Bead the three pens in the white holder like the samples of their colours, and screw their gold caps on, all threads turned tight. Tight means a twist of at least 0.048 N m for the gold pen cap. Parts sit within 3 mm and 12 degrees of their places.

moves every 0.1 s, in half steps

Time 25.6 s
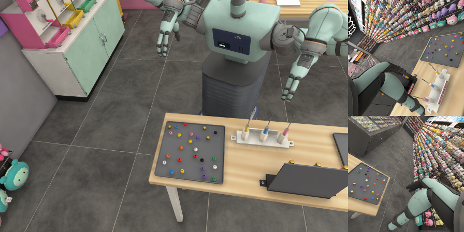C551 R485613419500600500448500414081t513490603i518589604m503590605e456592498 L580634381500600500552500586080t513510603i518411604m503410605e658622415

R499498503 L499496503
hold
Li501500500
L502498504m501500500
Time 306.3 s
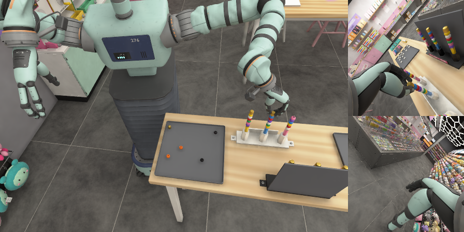C551 R418589340500600500499500400081t513490603i518589604m503590605e357562404 L570654373500600500403500523006t513470604i520450605m505452605e572597449

L498496505500604500500i499508497m500506497e521564587
L499496503500604500500
L499496503498606501500t500488496
L499496503498606501500
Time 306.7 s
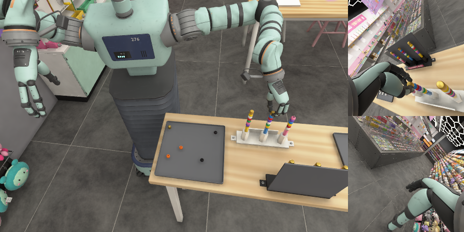C551 R418588341500600500499500400081t513490603i518589604m503590605e356561404 L570654374500600501457499590005t513469604i521450605m505452605e576612466

L501496502498606501500
L501496502498606501500
L501496502500604500500
L500496500500604500500
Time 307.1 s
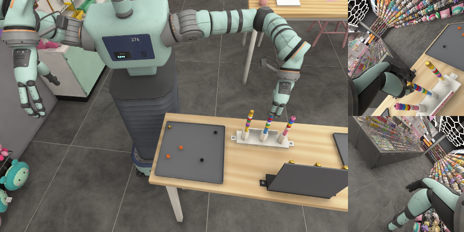C551 R418588340500600500499500400081t513490603i518589604m503590605e356562404 L570654374500600501534499594005t513470604i521450605m505452605e576622468

L498496501500606500500
L496496502498608501500
L498496501498596501500t500490496i498506498m500504498
L498494501499524498500t500496499i499502500m500502500
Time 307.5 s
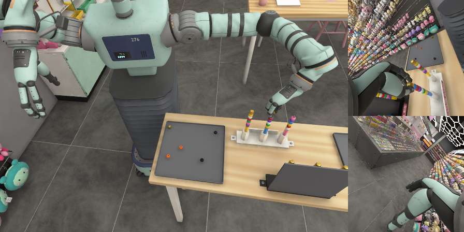C551 R418589340500600500499500400081t513490603i518589604m503590605e356562404 L571654373500600500586500550006t512470604i520450605m505452605e576619453

L497494504499442498500t500501500i500499500m500499500
L495494509500404500500t500501500m500499500
L497494508500396500500t500502500i500498500m500498500
L497496504500394500500t501502500i500497500m500498500e495496551
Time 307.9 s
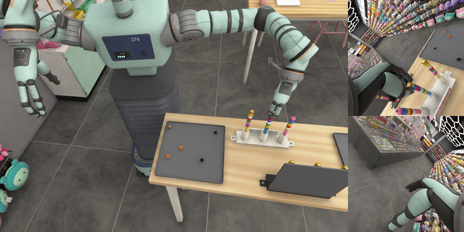C551 R418588341500600500499500400081t513490603i518589604m503590605e356561404 L570654374500600501533499594010t512472604i520448605m505449606e576620465

L496496500497394499500t501503500i500496500m500497499
L496496500497396499500i500498500
L494496501500396500500t500502500i501500500
L496496502500396500500i500501500m500498500
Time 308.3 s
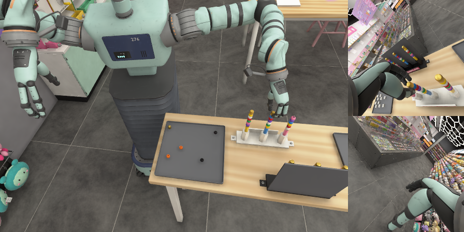C551 R418588340500600500499500400081t513490603i518589604m503590605e356561404 L570654374500600501456499590015t513475604i521446605m505447605e576613469

L496494500497394499500t500501500
L497496499497394499500i499500500
L497496499500394500500t500498500i499502500m500501500
L498496501502394499500t500495500i500505500m500504500
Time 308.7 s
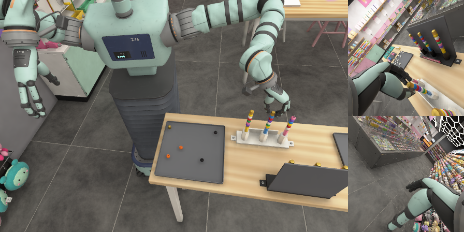C551 R418588340500600500499500400081t513490603i518589604m503590605e356561404 L570654373499600500405499531015t513474604i520447605m505446605e574599454

L498496501502398499500
L496494502500434500500t500495500i500505500m500504500
L497494504499474498500t500499500i500505500m500504500
Lt501497499i499501500m500501500
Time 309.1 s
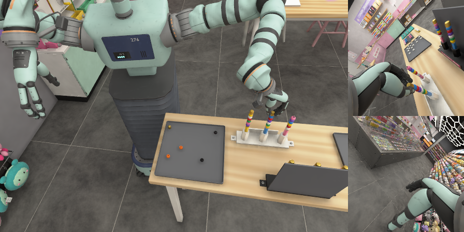C551 R418589340500600500499500400081t513490603i518589604m503590605e356561404 L570654373500600500400500492008t512472605i521452606m505450605e569591441

Lt501491497i499503498m500503498
Lt502486495i498504498m500504498
Lt501490497i499504498m500503498
L498496501501514502500t501492497
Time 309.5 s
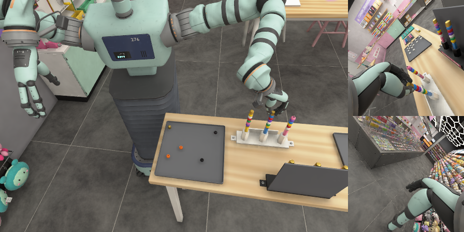C551 R418588340500600500499500400081t513490603i518589604m503590605e356561404 L570654373500600500400500493007t513470604i520451605m505449605e569591441

L499496503501554502500m500504498
L498496505500588500500
L499496507500602500500t501491497
L500496504500606500500t501490497i499505498m500505498
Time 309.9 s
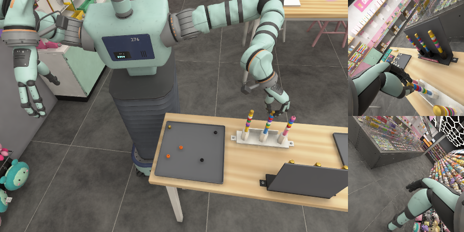C551 R418588341500600500499500400081t513490603i518589604m503590605e356561404 L570654374500600501417499555007t513470604i520451605m505450605e574600455

L499496503498606501500t501489496i499506498
L499496503498604501500
L499496503498604501500
L499496503498606501500
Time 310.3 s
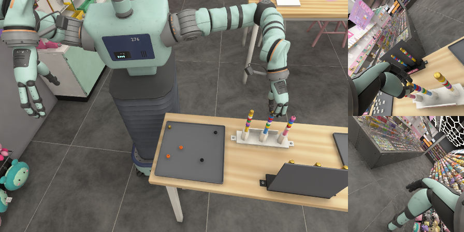C551 R418588340500600500499500400081t513490603i518589604m503590605e356561404 L570654374500600501481499598006t513469604i521451605m506450605e576616469

L501496502498606501500i498506498
L501496502500606500500
L500496500500606500500
L498496501500604500500e504498434
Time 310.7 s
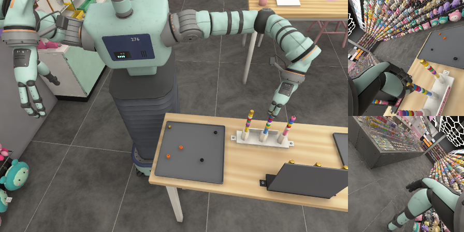C551 R418588340500600500499500400081t513490603i518589604m503590605e356561404 L570654374500600501558499582006t513469604i520451605m506450605e576622464

L498496501500604500500
L498496501498580501500t500493498i499504499m500504499
L499494503500500500500t500498500i500501500m500501500
L496494506502426499500t500501500i500499500m500499500
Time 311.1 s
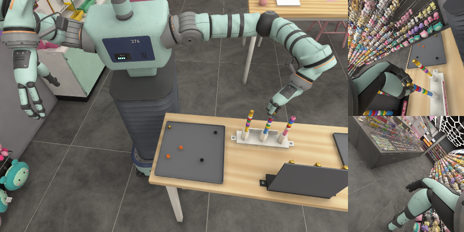C551 R418589340500600500499500400081t513490603i518589604m503590605e357562404 L570654373500600501582500557007t513470604i520451605m506450605e576619455

L497496508499398498500t500501500i500498500m500498500
L498496505497396499500t500502500i500497500m500498500
L496496502500396500500t500502500i500497500m500497500
L496496500500394500500
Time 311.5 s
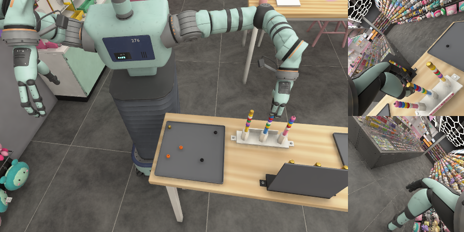C551 R418588341500600500499500400081t513490603i518589604m503590605e357562404 L570654374500600501508499600013t513473604i520448605m506446605e576619468

L496496500499394498500i500498500
L496496502499396498500t500502500m499500500
L496494502498394501500t500502500i500499500m500501500
L498496501498394501500t500502500m500501500
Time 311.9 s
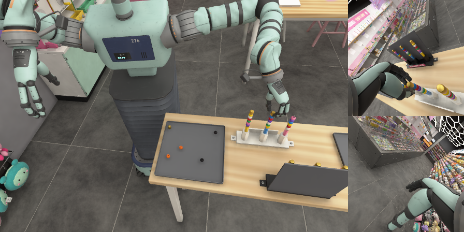C551 R418588340500600500499500400081t513490603i518589604m503590605e357562403 L570654374499600500434499575016t513474604i520446605m505446605e575608466

L497496499499394498500m501500500
L497496499501394497500t500496500i500504500m500503500
L498496501502394499500i500505500m500504500e473436400
L500494500502408499500i500505500m500505500
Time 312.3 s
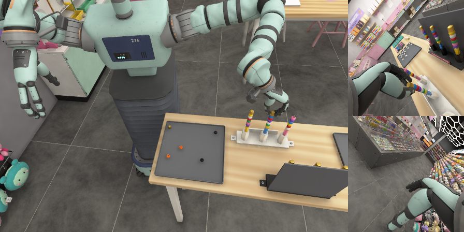C551 R418588340500600500499500400081t513490603i518589604m503590605e357562404 L570654373499600500401499515011t513473604i520449606m506448605e572595447

L499494503501448497500t500496500i500506500m500505500
L498496505500482500500t500501500i500506500m499500500
Lt501496499i499502499m499501499
L499496503500514500500t501491497i499503498m499504498
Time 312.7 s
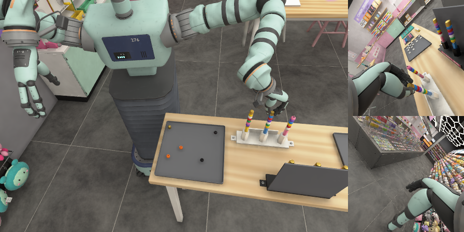C551 R418588340500600500499500400081t513490603i518589604m503590605e356562404 L570654374500600500400500493008t512472605i520452606m505450605e569592441

L499496503500554500500t502487496i498503498m500505498
L497496504500588500500t501490497m500504498
L498496505500602500500t501490497i499505498m500505498
L500496504500606500500t501489497i499507498e521576587
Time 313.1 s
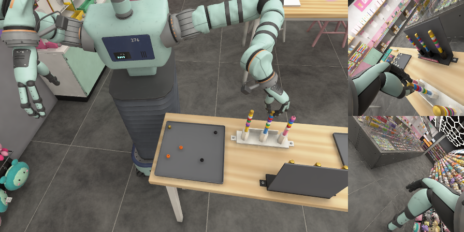C551 R418588340500600500499500400081t513490603i518589604m503590605e356562404 L570654374500600501417499555007t513470604i520451605m505451605e574600455

L499496503498606501500t501488496i499508497m500506498
L499496503498606501500
L499496503498606501500
L499496503498606501500
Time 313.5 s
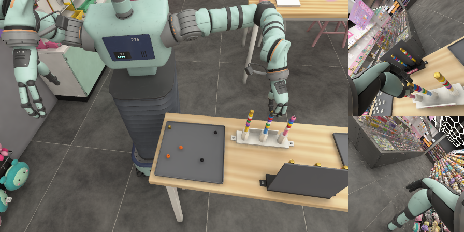C551 R418588340500600500499500400081t513490603i518589604m503590605e356562404 L570654374500600501482499598006t513470604i520452605m505451605e576617469

L501496502498604501500i498506498
L501496502498604501500
L500496500500606500500
L498496501500608500500
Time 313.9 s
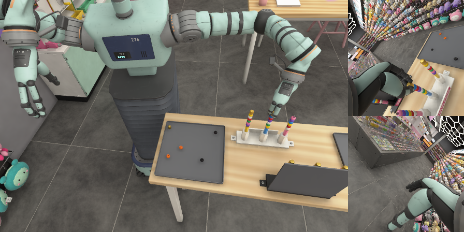C551 R418588340500600500499500400081t513490603i518589604m503590605e356562404 L570654374500600501549499587006t513470604i520452606m505451605e576622464

L498496501500606500500
L498496501498578501500t500492497i499505498m500504498
L497496504498498501500t500498500i500501500m500501500
L496496506499428498500t500501500i500499500m500499500
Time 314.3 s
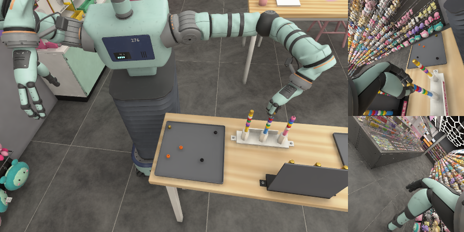C551 R418589340500600500499500400081t513490603i518589604m503590605e356562404 L570654373500600501577500564007t513471605i520451606m505451605e576619455

L497494508501400497500t500501500i500498500m500498500
L498494505500394500500t501502500i500497500m500498500e495504560
L496496502498394501500t501502500i500497500m500497500
L496496500497394499500t500503500i500496500m500497500
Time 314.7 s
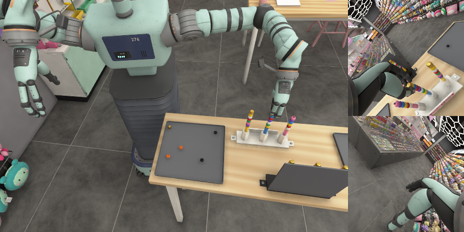C551 R418588341500600500499500400081t513490603i518589604m503590605e356562404 L570654374500600501518499598012t513473605i520449606m505448605e576620468

L496496500500396500500
L496496502500396500500
L496496502499394498500
L497496499497394499500
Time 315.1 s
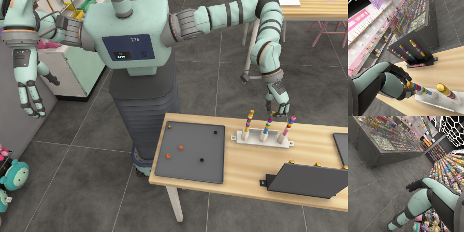C551 R418588340500600500499500400081t513490603i518589604m503590605e356562404 L570654374500600501434499575017t513475605i520446606m505446605e575608465

L497494499498394501500
L498496501500394500500t500495500i500505500m500504500
L498496501502394499500t500494500i500506500m500505500
L498494501502408499500i500506500m500505500
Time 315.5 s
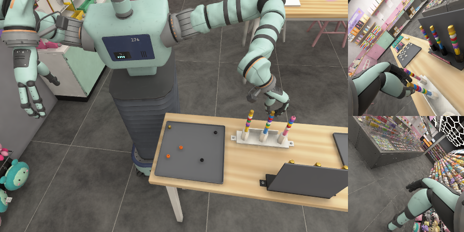C551 R418588340500600500499500400081t513490603i518589604m503590605e357562404 L570654373499600500400499507010t513472605i520450606m505449606e572595447

L496494502501446497500t500495500i500507500m500506500
L497494504t500497499i500502499m500502499
Lt501492497i499504498m500503498
Lt502487495i498505497m500505497
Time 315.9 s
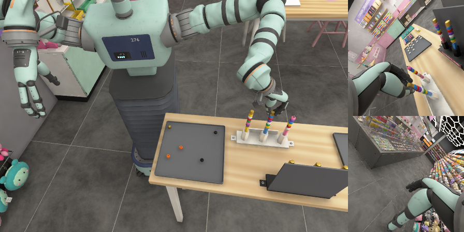C551 R418588341500600500499500400081t513490603i518589604m503590605e356561404 L570654374500600500400500492007t512471605i521451606m505450606e569592441

Lt502485495i498506498m500506497
Li498507497m499507496
L498494501500528500500m499507497
L499496503501570502500i498508497
